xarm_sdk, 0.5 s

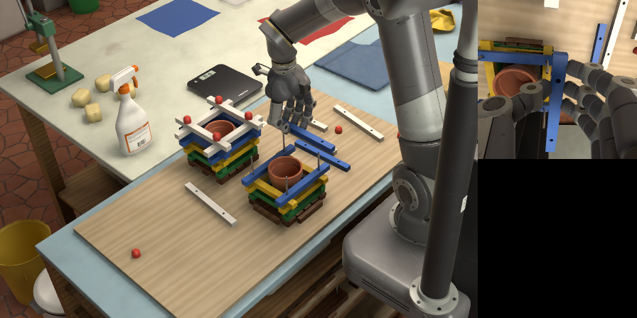R 522 -92 209, 1 -7 -100, 4 -100 7, 12, tips 0 -19 175, 30 18 178, 0 17 178, -30 15 178. Base. Camera -416 905 1244, 58 -50 -64, -70 -71 -9
arm.set_servo_cartesian([521.6, -92.4, 209.3, 176.1, -0.3, 2.2])
arm.set_gripper_position(68)
arm.move_thumb(0.0, -18.6, 175.2)
arm.move_index(30.3, 18.1, 177.6)
arm.move_middle(0.0, 16.8, 177.7)
arm.move_ring(-30.3, 15.3, 177.9)
base.move(0.0, 0.0, 0.0)

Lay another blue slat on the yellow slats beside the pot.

arm.set_servo_cartesian([521.3, -83.4, 208.1, 176.2, 0.1, 2.2])
arm.set_gripper_position(1)
arm.move_thumb(0.0, 4.7, 164.1)
arm.move_index(30.3, 6.0, 173.1)
arm.move_middle(0.0, 4.8, 172.9)
arm.move_ring(-30.3, 2.3, 172.9)
